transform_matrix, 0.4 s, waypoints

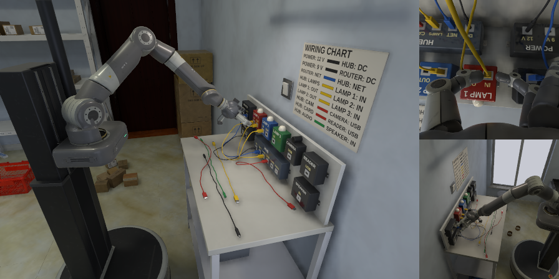R 774 321 175, 79 7 -60, -11 99 -3, 23, tips 0 -23 158, 30 125 157, 0 23 160, -30 125 157. Camera 507 -860 671, 4 89 -45, 100 -5 -1
matrix: -0.597 -0.111 0.795 0.774 -0.092 0.993 0.070 0.321 -0.797 -0.031 -0.603 0.175; gripper: 0.023; thumb: 0.000 -0.023 0.158; index: 0.030 0.125 0.157; middle: 0.000 0.023 0.160; ring: -0.030 0.125 0.157

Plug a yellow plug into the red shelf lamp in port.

matrix: -0.597 -0.107 0.795 0.774 -0.089 0.994 0.066 0.320 -0.797 -0.032 -0.603 0.175; gripper: 0.026; thumb: 0.000 -0.027 0.159; index: 0.030 0.123 0.157; middle: 0.000 0.022 0.160
